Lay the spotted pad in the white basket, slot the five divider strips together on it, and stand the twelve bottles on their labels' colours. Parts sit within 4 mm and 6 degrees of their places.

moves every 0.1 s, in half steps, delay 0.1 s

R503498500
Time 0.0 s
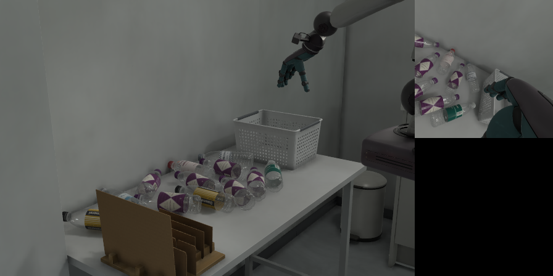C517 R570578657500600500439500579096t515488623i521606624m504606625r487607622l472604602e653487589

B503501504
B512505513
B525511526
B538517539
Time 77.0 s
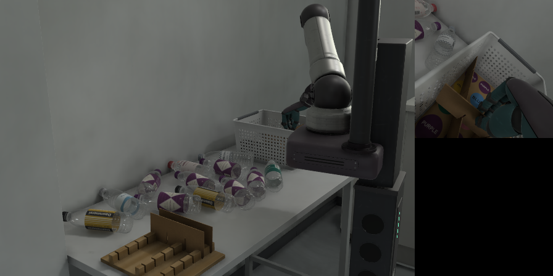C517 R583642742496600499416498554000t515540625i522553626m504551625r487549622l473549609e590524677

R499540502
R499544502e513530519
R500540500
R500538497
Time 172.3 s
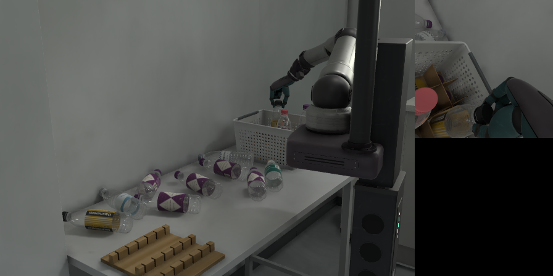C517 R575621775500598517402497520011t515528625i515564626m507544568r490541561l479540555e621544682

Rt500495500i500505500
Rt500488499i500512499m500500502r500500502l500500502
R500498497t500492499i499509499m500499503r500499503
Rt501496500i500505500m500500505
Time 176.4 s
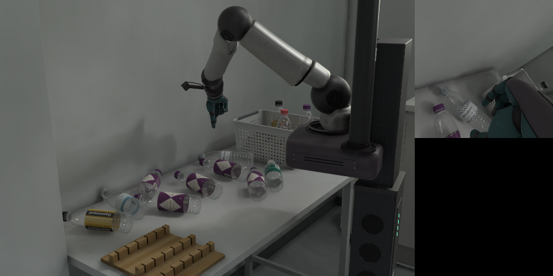C517 R502622709504600505514494599028t515517624i515576625m506543574r490540566l478539560e519522608

R426542431498548503500
R426544431498548503500
R426542431498548503500
R426542431497548505500
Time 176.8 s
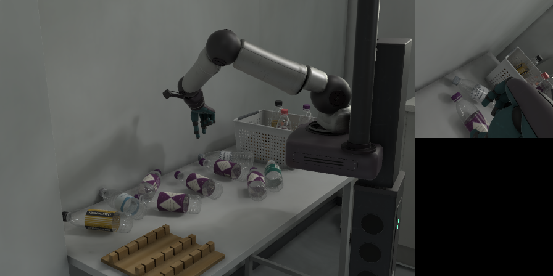C517 R489630697504600503541496591028t515517624i515576625m506543574r490540566l478539560e511538597

R426542431497548505500
R429550433497546505500
R433566436498544503500
R445580447498538503500
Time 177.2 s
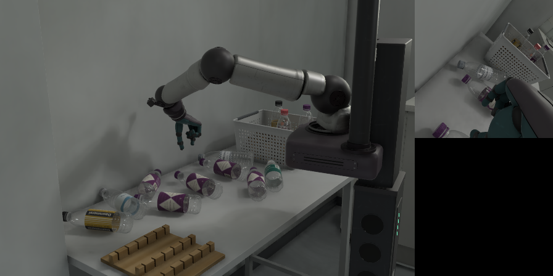C517 R477637685501600501564498577028t515517624i515576625m506543574r490540566l478539560e506550594

R462584464498526503500
R482572480
hold
R501518498
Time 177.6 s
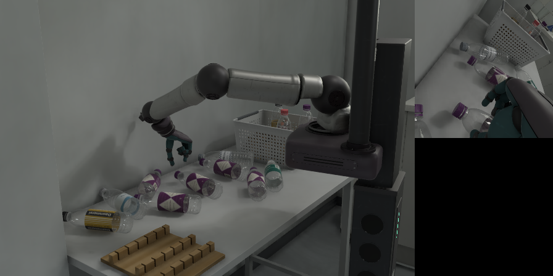C517 R470650679500600500575500567028t515517624i515576625m506543574r490540566l478539560e503561597

hold
R503500502500500500500
hold
R503500502t500501500i500499500
R506514512
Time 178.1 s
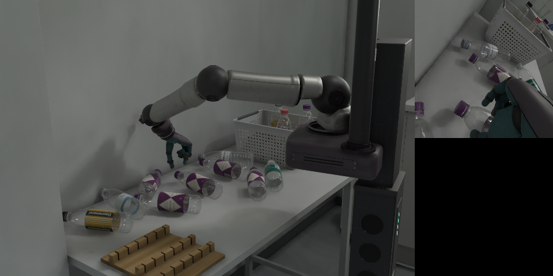C517 R470652679500600500575500567028t515517624i515576625m506543574r490540566l478539560e503563597

R509534521500502500500t500503500i500497500
R510550527t500504500i500496500m500500499r500500499
R510556524t500502500i500498500m499500500r500501500
R506554516t500503500i500497500
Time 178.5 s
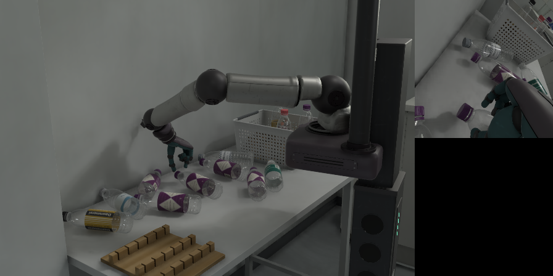C517 R471657682501600500575500566023t515520624i515573625m506543574r490540566l478539560e503566600

R504550508t500499500i500501500m500500501
R503536502t500499500
Rt500499500
hold
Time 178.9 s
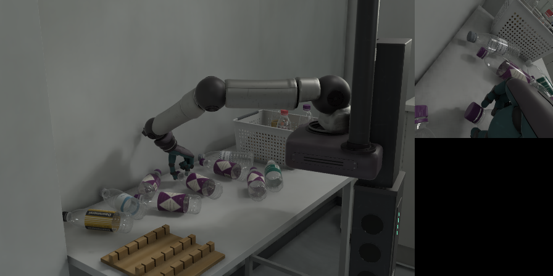C517 R471665684501600500575499566023t515520624i515573625m506543574r490541566l478539560e502571603

Rt500504500i500495500r500499500
Rt500505500
Ri500495500
Rt500504500i500495500
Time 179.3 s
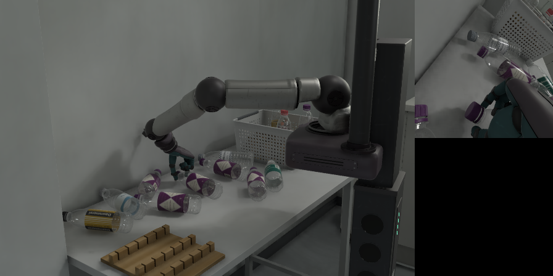C517 R472666684500600500575500566018t515524624i515570625m506543575r490540566l478539560e502572603

Rt500504500i500495500
Ri500495500
Rt500504500i500495500
Rt500501500i500498500
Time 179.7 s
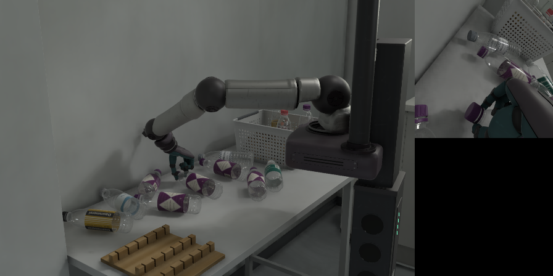C517 R471666684500600500575500566012t515527624i515565626m506543575r490540566l478539560e502572603

Rt500505499i500494498m500500498r500501498l501500499
Rt501506498i501494498m500500497r500500497l501500497
Rt501509498i501492498m500500497r500500497
Rm500500497r500500497l501500497
Rm500500497r500500497l501500498
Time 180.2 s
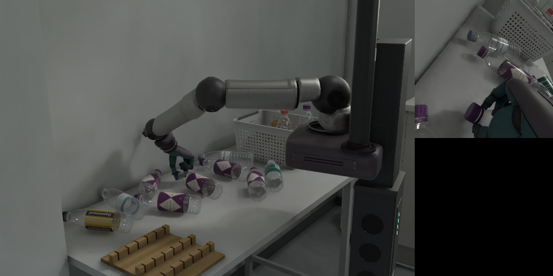C517 R471666684500600500575500566011t515528624i515563625m506543572r490540564l479539557e502572603

Ri501492498m500500497r500500497l500500498
Rt500508498m500500497r500500497l500500498
Ri501491498m500500497l500501498
Rt500509498m500500497r500501498
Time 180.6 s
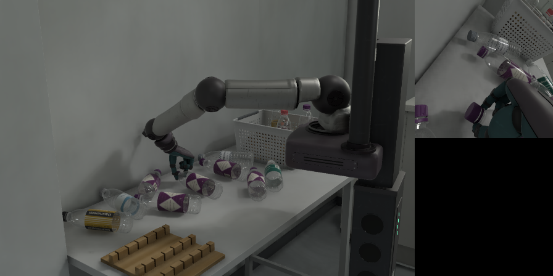C517 R471666684500600500575500566010t515528624i515564626m507544568r490540560l479539554e502572603

Rm500500497r500501498l500501498
Rm500500497
R502500504
Rt501509498m500501498r500501499l500501499
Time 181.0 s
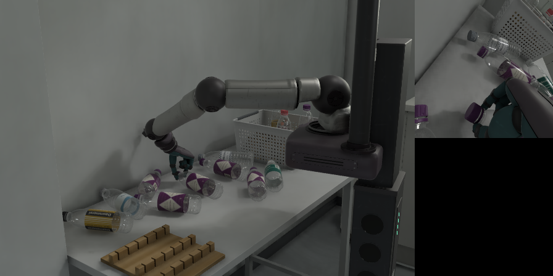C517 R471666684500600500575500566010t515528624i515563626m507544564r490541558l478540552e502572603

hold
R503498502
Rr499501499
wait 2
R509470491t501507499r500501500
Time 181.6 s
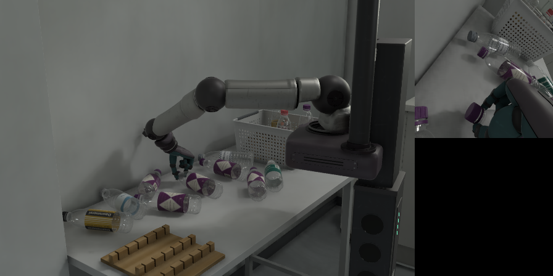C517 R472666684500600500575500566011t515528624i515563626m507545563r490542556l478541551e502572603

R517438483t501506499i501494498m500500501l501500501
R527406472t501505499i501495498m500500503r500500502
R535392464t500505499m500499504r500499503l501499502e518416439
R543388457i501496499l500499502e524416431
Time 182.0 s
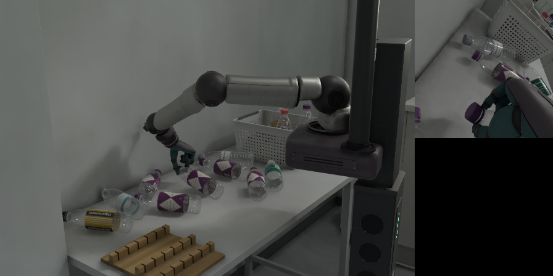C517 R473658682500600500575500566011t515528625i515563625m507545564r490543557l479541552e503565599

R548390448t500504499m500500503r500499502l500499502
R552392444t500503499i500497499r500499502l500499502
R552392444m500500503r500500502l501499502
R548390448i500497500r500500502l501500502
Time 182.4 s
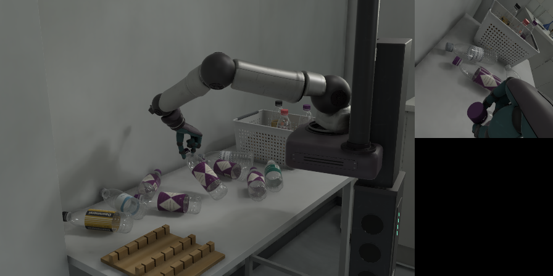C517 R480640674500600500575500566011t515528624i516564625m507544568r490541560l478540554e507551587

R544386455m499500502r500500502
R539382462m499500502l500500501
R533380467t500502500i500497499l500500501
R530390472r500500501
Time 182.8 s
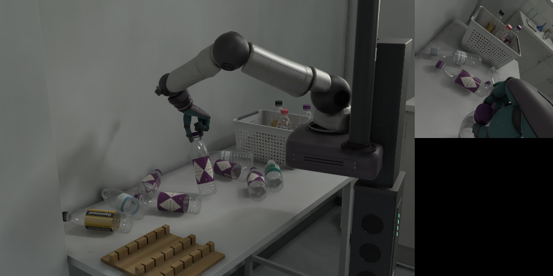C517 R488621666500600500575500566011t515528624i515564626m506544570r490541563l479540556e516536578

R523408477
R518440485
Rm500500501
hold
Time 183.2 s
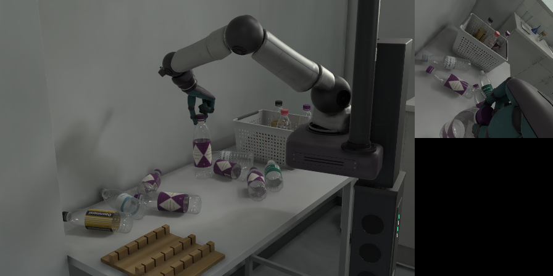C517 R491605661500600500575500566011t515527625i515564625m506544571r490541563l479540557e524527574

Ri500498500l500500501
hold
hold
R516482523500494500500t501505499i501495499m500500499l501500499
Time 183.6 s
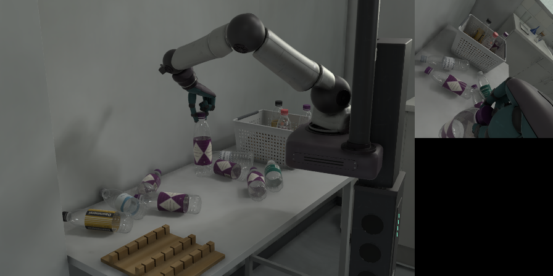C517 R492604661500600500575500566011t515528625i515564626m506543572r490541564l478540558e524526573

R528466547500488500500m500500498r500500499e510480514
R545446575500480500500t500506499i501494499r500500498l501500498e516464526
R555434592500476500500m500500498
R561428601502474501500r500500498l500500498
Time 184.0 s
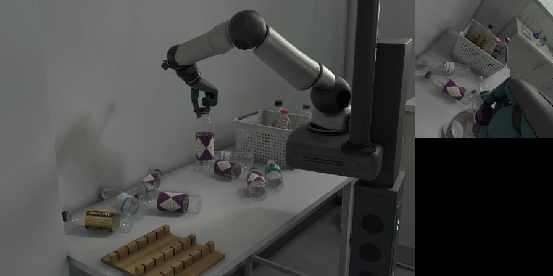C517 R495600667501600500571500570010t515528624i516563626m506544570r490541563l479540557e525523576

R561426604502472501500
R563426605502472501500
R561426604502472501500
R563426605502474501500
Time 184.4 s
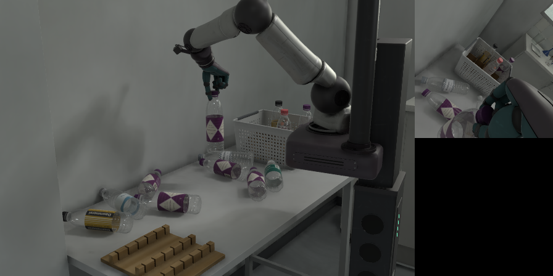C517 R504588684500600500560500580010t515528625i516563626m506544569r490541561l479540555e530514584

R561426604503474500500
R563424605501474498500
R560426606501472498500
R563426605502472501500
